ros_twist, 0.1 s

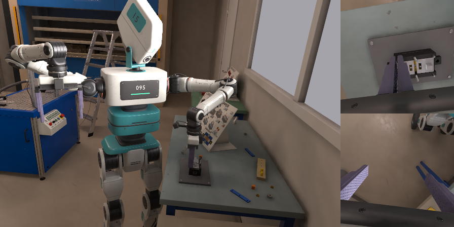R 284 -370 325, 0 0 -100, 0 100 0, 128. L 408 172 65, 0 1 -100, -87 50 0, 4. Base. Camera 1260 -378 678, -84 42 -33, 43 90 6

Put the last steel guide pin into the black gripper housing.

right_twist: {linear: {x: 0.000, y: 0.000, z: 0.000}, angular: {x: 0.00, y: 0.00, z: 0.00}}
right_gripper: {position: 0.128}
left_twist: {linear: {x: 0.000, y: 0.000, z: 0.000}, angular: {x: 0.00, y: 0.00, z: 0.00}}
left_gripper: {position: 0.019}
cmd_vel: {linear: {x: 0.000, y: 0.000}, angular: {z: 0.00}}
